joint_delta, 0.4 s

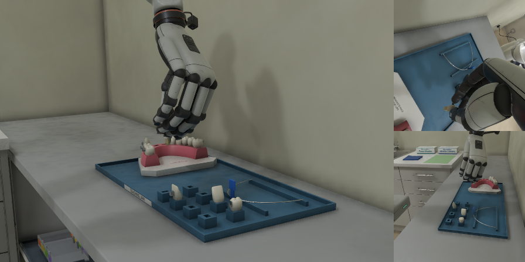R joints -16 24 76 -55 110 47, 606 105 982, -32 22 -92, 30 -90 -32, 5, tips 21 53 176, 30 84 178, 6 76 177, -17 75 173, -39 78 155. Torso joints 406. Base. Camera 154 -773 1159, 49 85 -19, 86 -51 -2

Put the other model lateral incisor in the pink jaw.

R446482522553345312495t500503499i500497499m500500500r500500500 B500500500
